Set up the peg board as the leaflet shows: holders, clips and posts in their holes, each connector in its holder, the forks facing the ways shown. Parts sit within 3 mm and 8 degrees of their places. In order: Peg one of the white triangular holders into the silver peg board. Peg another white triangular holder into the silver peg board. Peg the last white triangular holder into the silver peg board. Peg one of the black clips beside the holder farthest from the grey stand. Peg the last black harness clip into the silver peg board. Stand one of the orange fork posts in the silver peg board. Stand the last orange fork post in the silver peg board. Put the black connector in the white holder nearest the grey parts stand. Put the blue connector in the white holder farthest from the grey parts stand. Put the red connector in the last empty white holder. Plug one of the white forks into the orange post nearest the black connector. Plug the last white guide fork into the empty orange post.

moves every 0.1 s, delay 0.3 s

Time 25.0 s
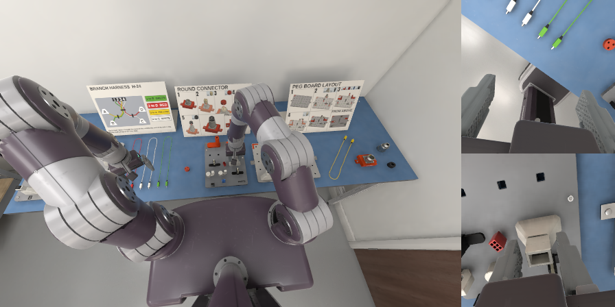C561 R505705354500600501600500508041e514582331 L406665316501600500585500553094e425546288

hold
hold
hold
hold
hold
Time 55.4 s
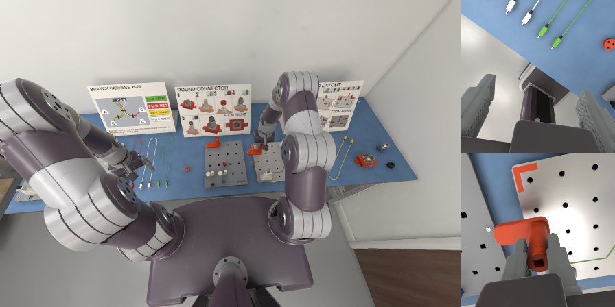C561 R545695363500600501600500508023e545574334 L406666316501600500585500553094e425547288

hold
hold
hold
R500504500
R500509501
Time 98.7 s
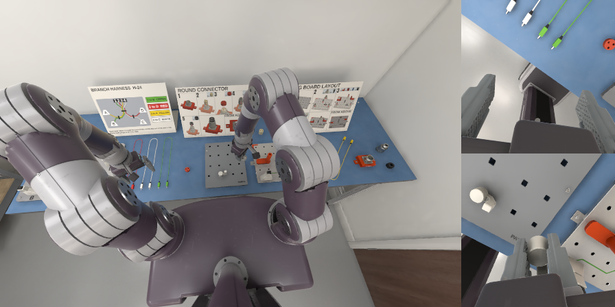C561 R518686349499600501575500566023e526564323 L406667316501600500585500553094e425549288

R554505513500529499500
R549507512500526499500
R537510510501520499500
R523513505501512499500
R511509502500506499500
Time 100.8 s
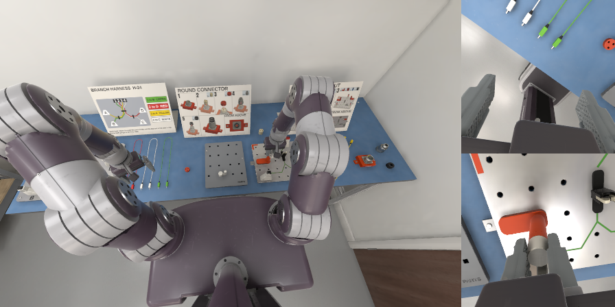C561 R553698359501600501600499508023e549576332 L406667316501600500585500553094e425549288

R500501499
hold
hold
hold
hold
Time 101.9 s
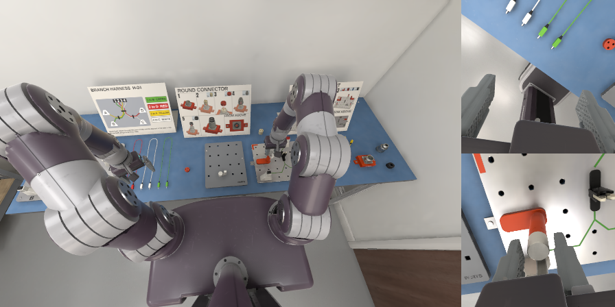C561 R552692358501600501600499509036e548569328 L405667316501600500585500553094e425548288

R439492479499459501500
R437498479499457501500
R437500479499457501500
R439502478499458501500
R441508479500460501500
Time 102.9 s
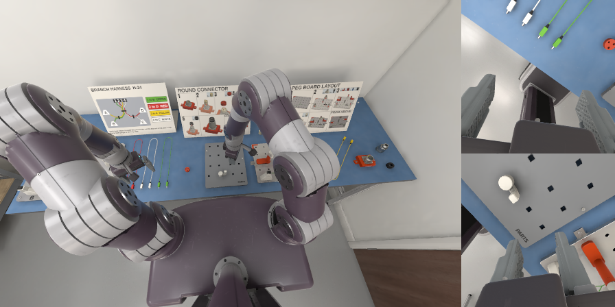C561 R498685342501600501521499598039e510565316 L406667316501600500585500553094e426549288

R491539495500493501500
R497531497500497501500
R500517498e494514507 Le500500499
hold
hold
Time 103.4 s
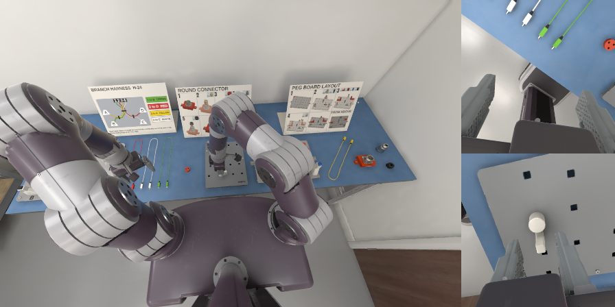C561 R486705338501600500493500600039e499583319 L406667316501600500585500553094e426548288

R501500499
R501501499
R501507500
R500513500
R501517499
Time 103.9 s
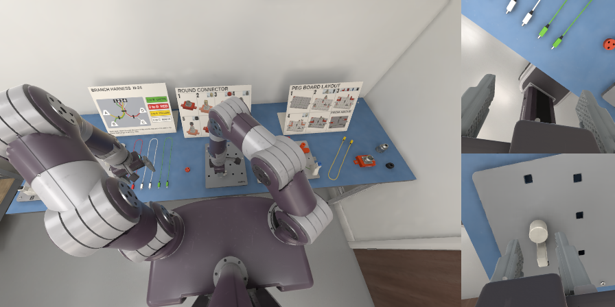C561 R486708338500600500492500600039e498584321 L406667316501600500585500553094e426549288

R501517499501501501500
R501516500
R501515499
hold
R501502499
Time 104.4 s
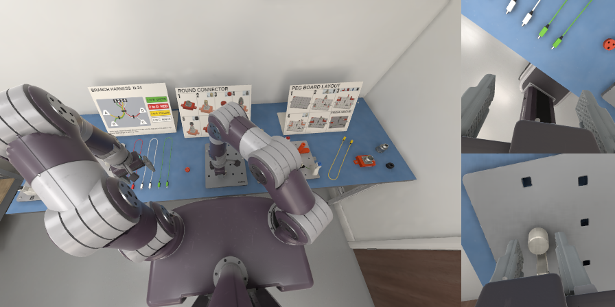C561 R486716338500600501493499600039e497592322 L406667316501600500585500553094e426549288

hold
R501499499500500500461
hold
hold
hold
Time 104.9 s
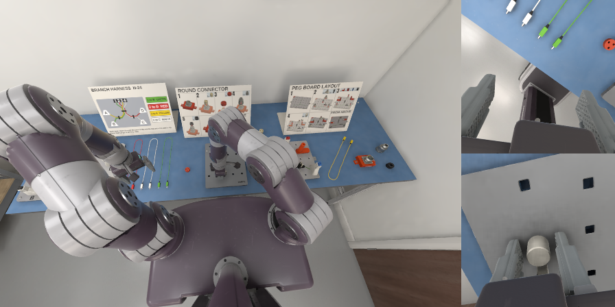C561 R486719338499600501493499600039e497594323 L406667316501600500585500553094e426549288

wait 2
R501488499
R501474500
R503458500500502500500
R508448501500505500500
R518442504499512499500
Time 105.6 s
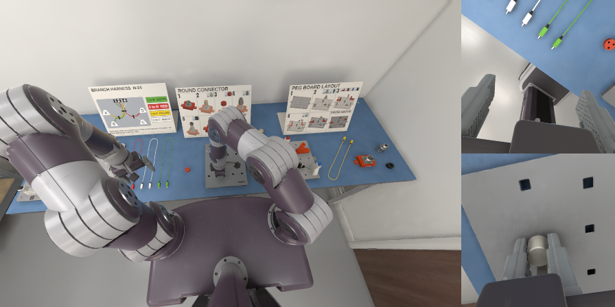C561 R486716338499600501493499600023e498589321 L406667316501600500585500553094e426549288

R529445508499521499500
R542454512499532500500
R551466515499539500500
R557479517499543499500
R559488518499544499500
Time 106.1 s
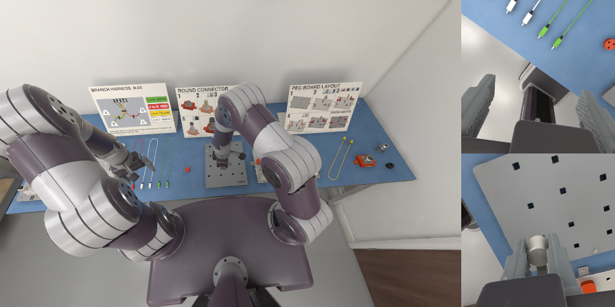C561 R494689341499600502517498599023e512565317 L406667316501600500585500553094e426549288

R558494518500544499500
R559497517500545499500
R559499517500545499500
R559500517500545499500
R558500518500545499500
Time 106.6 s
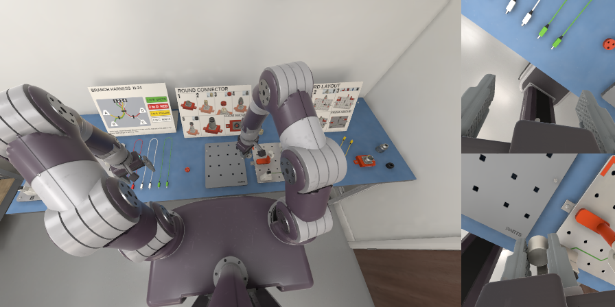C561 R523680350499600501581500558023e532560321 L406667316501600500585500553094e425549288

R559500518500545499500
R558500517500544499500
R558500517500544499500
R559500517500545499500
R559501518500545499500
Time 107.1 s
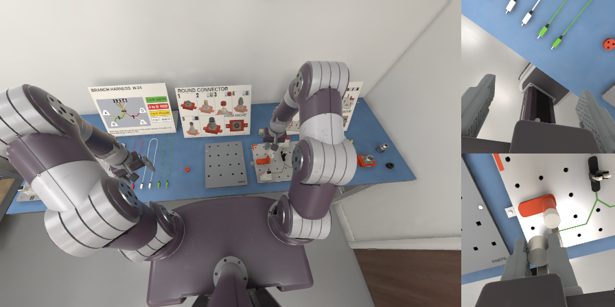C561 R554680359499600501598501481023e551563325 L405667316501600500585500553094e425549288

R559503518500545499500
R557506518500544499500
R555512517500542499500
R549518514500538499500
R533523509501526499500
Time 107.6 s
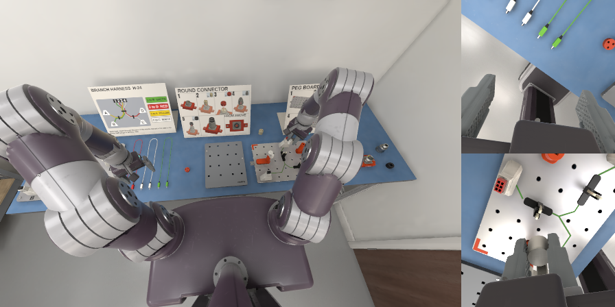C561 R584681368500600500554501416023e569572327 L405667316501600500585500553094e425549288

R517523504501514499500
R506515501
hold
R500500499
hold
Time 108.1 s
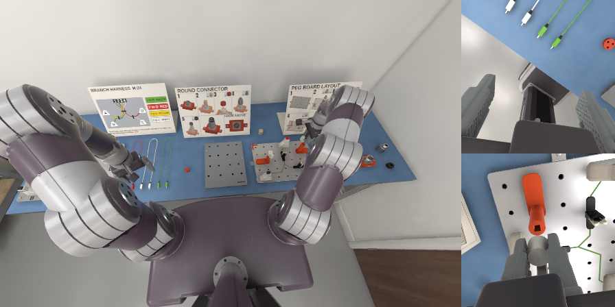C561 R602692373500600500508500400023e577585330 L405667316500600500585500553094e425549288

R500500499
R500504499
R500508499499500500500
R500510499
R500509499
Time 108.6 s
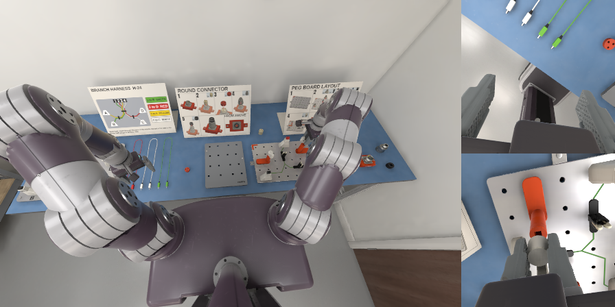C561 R602693374500600501508501400023e578586331 L405667316501600500585500553094e425549288

R500508499
R500508498
hold
hold
R500501499
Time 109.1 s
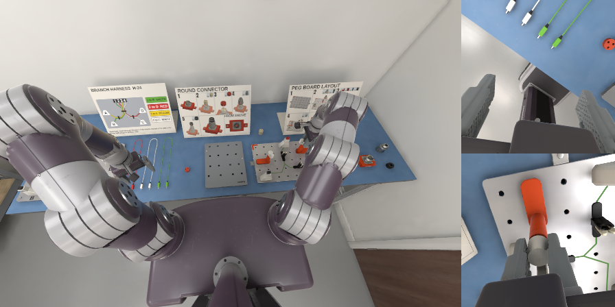C561 R602698374500600499508499400023e578590332 L405667316501600500585500553094e425549288

hold
R500501499500500500513
hold
hold
hold
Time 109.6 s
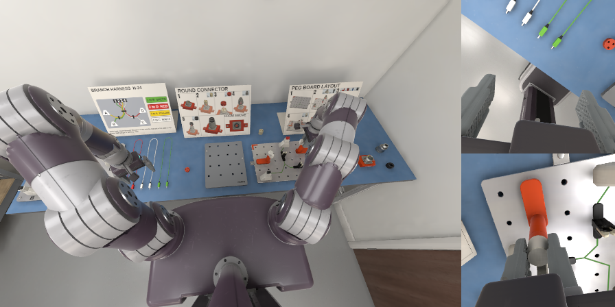C561 R602698374500600500508500400036e578591332 L405667316501600500585500553094e425549288

hold
hold
R500499499
hold
R499499499
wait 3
R500489499
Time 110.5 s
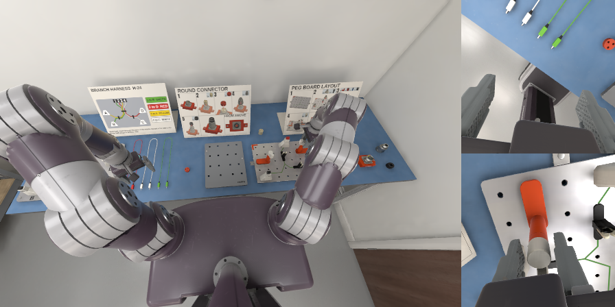C561 R602699374500600500508500400036e578591332 L405667316500600500585500553094e425549288

R500478499
R499467499
R498460497500500500508
R495455490
R490455481500500500521
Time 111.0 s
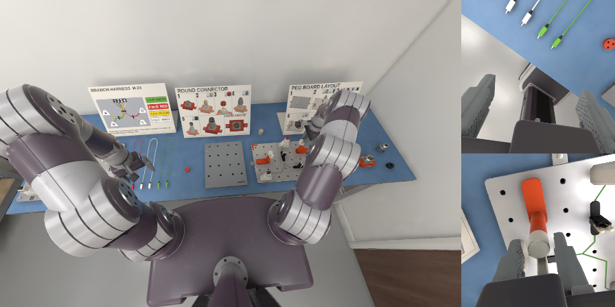C561 R602691374501600500508500400036e577584330 L405667316500600500585500553094e425549288

R485461471
R481467463499500501514
R479471460
R479474461499500501508
R483479468
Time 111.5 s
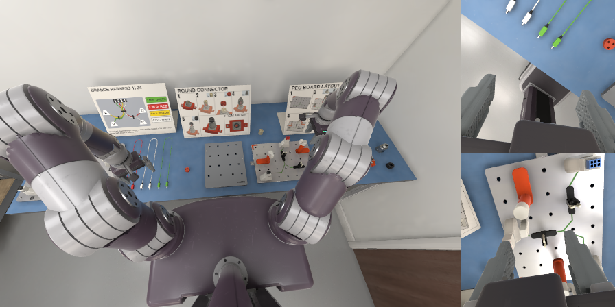C561 R597670363501600501508501400072e572563320 L405667316500600500585500553094e425549288

R487485476
R493492486
hold
hold
hold
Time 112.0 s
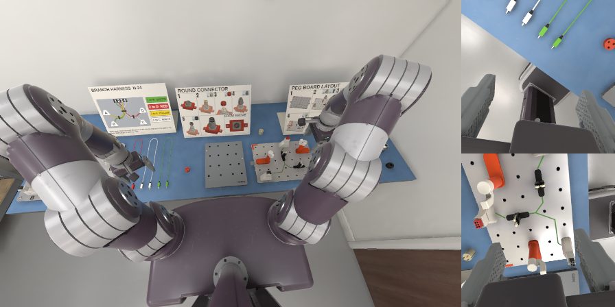C561 R589660350501600501508501400080e566551309 L405667316501600500585500553094e425549288

hold
hold
hold
hold
hold
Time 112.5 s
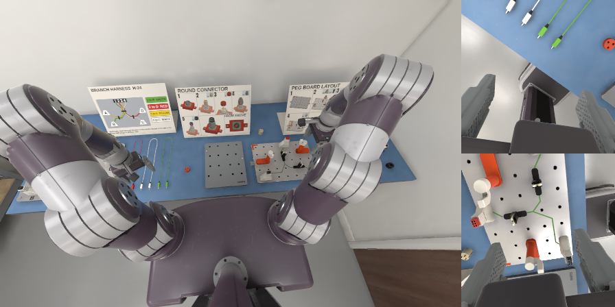C561 R589661349500600500508500400080e566551309 L405667316501600500585500553094e425549288

hold
hold
hold
hold
hold
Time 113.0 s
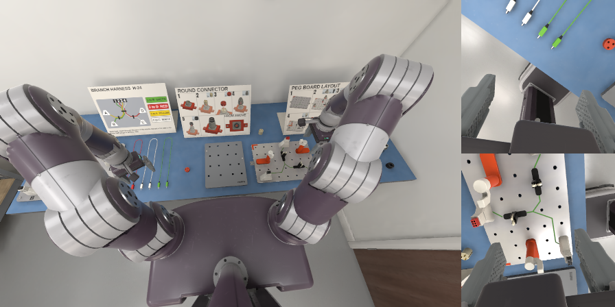C561 R589661349500600500508500400080e566551309 L405667316501600500585500553094e425549288

done
